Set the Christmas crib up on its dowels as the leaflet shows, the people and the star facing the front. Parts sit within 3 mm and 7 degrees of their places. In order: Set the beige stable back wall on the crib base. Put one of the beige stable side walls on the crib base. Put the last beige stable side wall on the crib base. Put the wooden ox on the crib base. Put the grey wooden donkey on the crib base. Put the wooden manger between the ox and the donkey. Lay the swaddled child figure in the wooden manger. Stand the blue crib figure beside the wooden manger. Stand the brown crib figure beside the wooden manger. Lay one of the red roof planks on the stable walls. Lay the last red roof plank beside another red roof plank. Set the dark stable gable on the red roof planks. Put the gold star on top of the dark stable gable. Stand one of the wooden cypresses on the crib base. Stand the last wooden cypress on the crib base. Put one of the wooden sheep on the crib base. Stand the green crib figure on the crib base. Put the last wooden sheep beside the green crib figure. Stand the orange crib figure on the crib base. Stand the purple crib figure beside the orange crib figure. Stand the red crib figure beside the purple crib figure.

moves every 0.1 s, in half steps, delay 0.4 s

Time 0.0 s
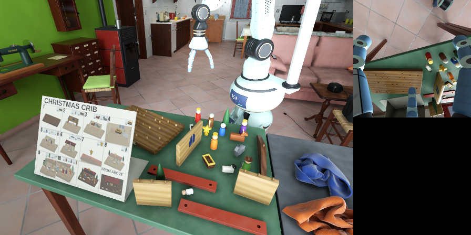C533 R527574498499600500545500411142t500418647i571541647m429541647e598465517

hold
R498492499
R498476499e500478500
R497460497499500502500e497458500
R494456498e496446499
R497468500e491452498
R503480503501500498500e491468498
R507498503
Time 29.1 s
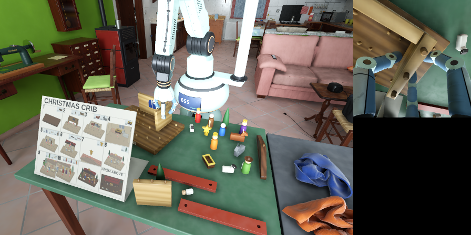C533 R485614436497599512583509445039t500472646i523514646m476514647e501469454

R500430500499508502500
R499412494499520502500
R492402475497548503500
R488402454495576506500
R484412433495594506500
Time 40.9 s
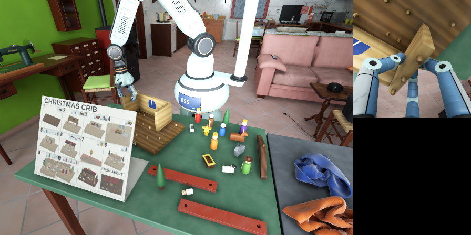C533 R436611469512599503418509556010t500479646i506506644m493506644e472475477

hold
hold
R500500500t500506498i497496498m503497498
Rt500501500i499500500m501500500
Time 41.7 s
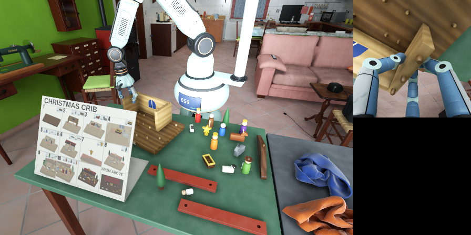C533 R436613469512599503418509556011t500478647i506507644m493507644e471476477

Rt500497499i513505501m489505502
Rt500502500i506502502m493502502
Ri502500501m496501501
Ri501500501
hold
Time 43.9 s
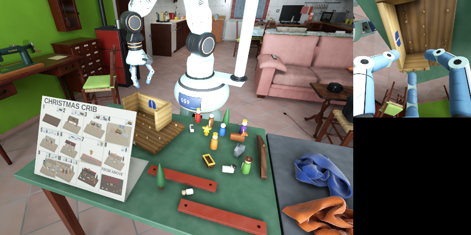C533 R461581447501600504412502453050t500467647i528516647m472516647e510456481

R587530459506398505500
R590528464507396503500
R593524470510396503500
R597522475512396504500
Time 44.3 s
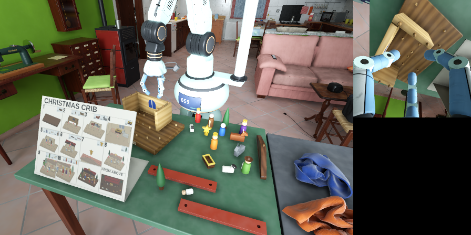C533 R478588436495600504462501407050t500467647i528516647m472516647e513457477

R597518481515398504500
R598516486517396504500
R601516489517396504500
R604516491520398503500
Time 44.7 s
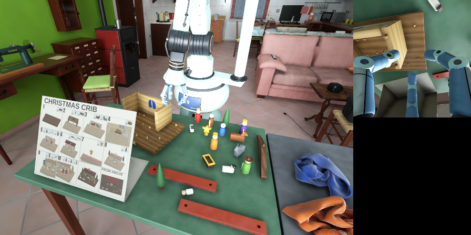C533 R497594428487599504538508408050t500467647i528516647m472516647e518458470

R609514492522398505500
R613516493525398504500
R616518493527400504500
R619522493529402505500
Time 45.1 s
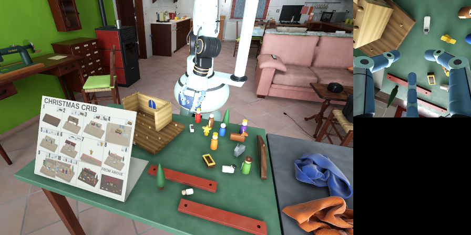C533 R518597425480598503591520463050t500467647i528516647m472516647e526459464

R622530492529406503500
R623540494529412503500
R605552494526428503500
R581560495520444501500
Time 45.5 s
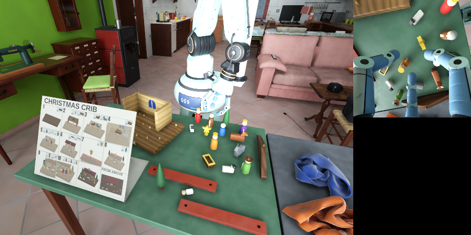C533 R543600424473596503588524540050t500467647i528516647m472516647e540463457

R548560498513462500500
R520552498507480501500
R504532498503492500500
hold
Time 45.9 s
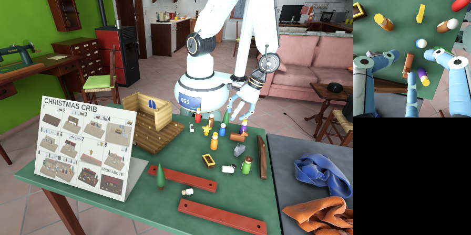C533 R568609422466594503545513589050t500467647i528516647m472516647e560473449

R499500502
hold
R500504500
R498520499
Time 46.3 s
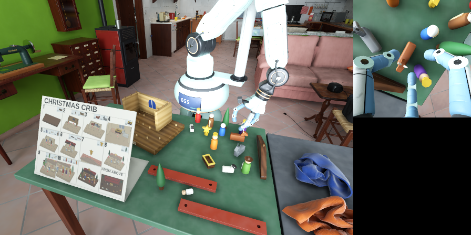C533 R574619422465593503526507596050t500467647i528516647m472516647e569482444

R497538500501502498500
R497550500
R500552500
R500544500
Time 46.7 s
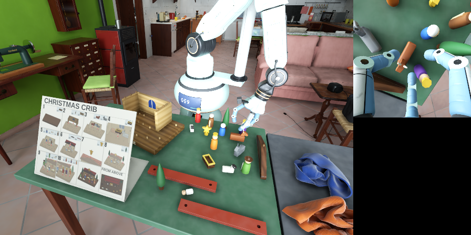C533 R574620422465594503526507596050t500467647i528516647m472516647e569482444

R500534500
R500520500
hold
hold
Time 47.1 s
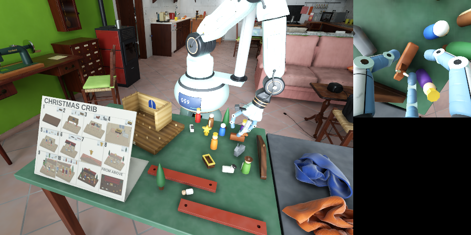C533 R574629422466594504527506596050t500467647i528516647m472516647e572489439

Rt500506500i495497500m504498500
hold
Rt500506500m504498500
Rt500506500i495497500m504497500
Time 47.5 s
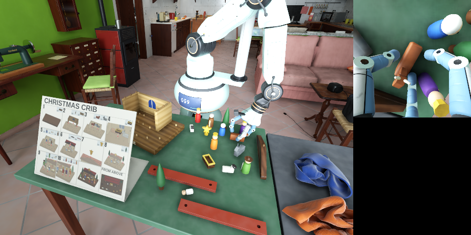C533 R574634422466594504527506596050t500467647i528516647m472516647e574493436

Rt500506500i495497500m504497500
Rt500506500i495497500m504497500
Rt500501500i498499500m504498500
Ri500500499m505497500
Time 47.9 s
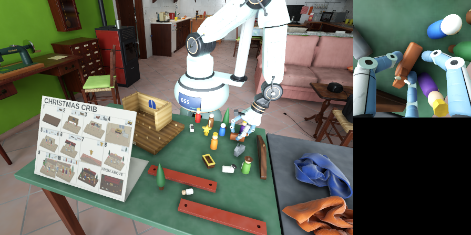C533 R574634422466594504527506596039t500473647i524514647m475514647e574493436

hold
Rm505497499
Rt500507498i495496499m504497498
Rt500511496i489493496m508495496
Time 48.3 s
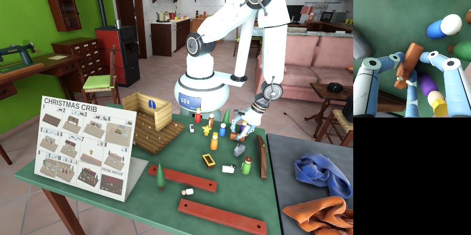C533 R574634422466594504527506596032t500477648i520512647m479513647e574493436

Rt500514494i486490493m511492493
Ri489491494
Rt500513495i491492495m509491495
Rm507492496
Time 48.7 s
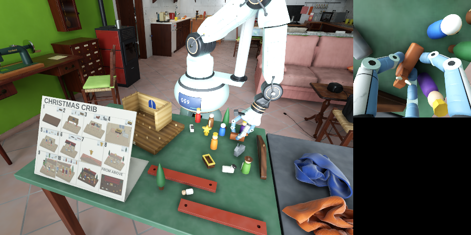C533 R574634422466594504527506596027t500477647i519512646m483511646e574493436

hold
R500496500i496492497
R500480500
R496460499
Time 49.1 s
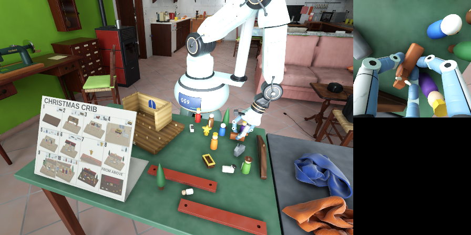C533 R574634422466594504527506596018t500478647i510511643m490511644e574493436

R476442491501502498500
R454432481
R424430473504504498500
R405430468504506498500
